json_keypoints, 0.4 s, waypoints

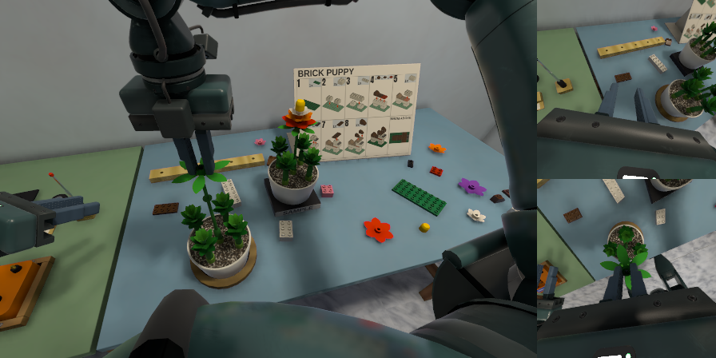R 373 -14 278, 0 0 -100, -31 -95 0, 14. L 449 203 181, 61 -51 -61, -64 -77 1, 30. Base. Head -19 45. Camera 106 -26 497, 67 -23 -71, -33 -94 0
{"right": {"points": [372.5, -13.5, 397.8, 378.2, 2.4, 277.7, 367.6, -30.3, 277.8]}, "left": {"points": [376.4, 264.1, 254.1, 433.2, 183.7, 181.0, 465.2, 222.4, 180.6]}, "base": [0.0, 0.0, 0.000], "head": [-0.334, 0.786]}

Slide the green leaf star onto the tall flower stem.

{"right": {"points": [371.4, -10.0, 374.2, 374.9, -0.5, 254.2, 368.8, -19.6, 254.2]}, "left": {"points": [376.4, 263.9, 254.1, 433.2, 183.5, 181.1, 465.3, 222.2, 180.6]}, "base": [0.2, -0.1, 0.000]}
